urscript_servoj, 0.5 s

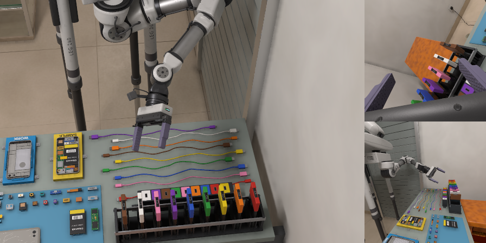R joints -83 109 93 139 -29 -26 143, 730 -25 280, 82 -43 -38, -57 -52 -63, 110. Torso joints 664. Base. Camera 1721 -283 1624, -60 22 -77, 31 95 3
servoj([-1.4461, 1.8997, 1.6210, 2.4315, -0.5093, -0.4539, 2.4943])
rq_move(0)
set_torso([0.664])
set_base([0.000, 0.000, 0.0000])

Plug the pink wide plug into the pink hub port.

servoj([-1.4719, 1.9429, 1.5244, 2.3698, -1.0675, -0.6422, 2.5695])
rq_move(149)
